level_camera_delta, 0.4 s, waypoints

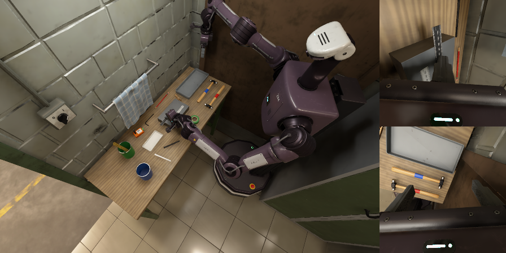R 114 732 1009, 0 100 0, 18 0 98, 110. L -122 942 604, -55 66 51, -48 -75 45, 0. Base. Camera 998, 2 87 50, 100 -3 0

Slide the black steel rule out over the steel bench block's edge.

R499500500500500500500 L495490485501499500501
